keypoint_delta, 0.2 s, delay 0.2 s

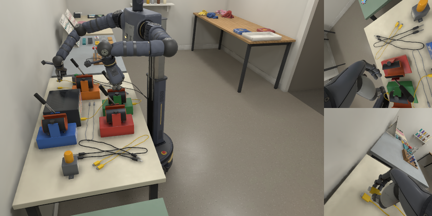R -782 839 1765, -10 99 -2, -21 0 98, 12, tips 14 28 124, 25 55 125, 4 56 124, -11 42 56, -22 42 51. L -243 579 1177, -18 74 64, -57 -62 55, 27, tips 15 -26 124, 24 -68 126, 6 -68 125, -10 -40 66, -22 -39 60. Base. Camera 1711, 2 52 85, 100 -4 0

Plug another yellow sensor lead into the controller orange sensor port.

R503500540497500512504501489t504529489i495483492m501488494r500500500l501499501 L506500498495498502501503498t500500500i500499500m500499501r500500500l500500500 B500500536
